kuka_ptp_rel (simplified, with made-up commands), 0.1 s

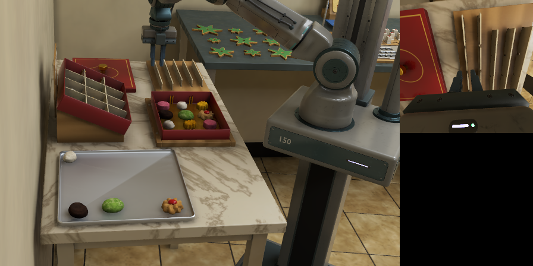R joints 78 62 -46 72 45 64 13, -75 -620 48, 0 0 -100, -63 78 0, 19. Torso joints 565. Base. Camera 1488 283 755, -80 -37 -47, -46 88 10

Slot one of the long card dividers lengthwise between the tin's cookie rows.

PTP_REL {A1 -0.34, A2 0.97, A3 -0.79, A4 0.00, A5 1.36, A6 -0.05, A7 -0.64}
